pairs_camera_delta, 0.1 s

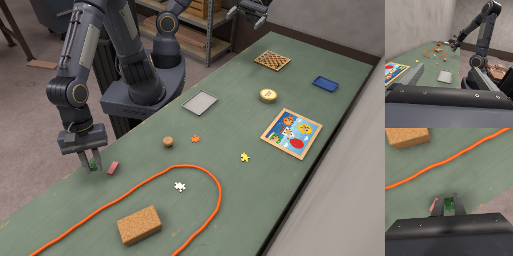R -275 111 680, 7 87 49, -95 21 -24, 19. L 196 -420 951, -54 66 -53, -84 -46 28, 110. Base. Camera 638, 1 -68 -73

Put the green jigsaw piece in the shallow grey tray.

R: position x=+49 y=-26 z=+12 rotation rx=-0.3 ry=-4.3 rz=-3.0 grip=-2 | L: position x=+0 y=+0 z=+0 rotation rx=+0.0 ry=+0.0 rz=-0.1 | base forward=+0 left=+0 turn_left=+0.0
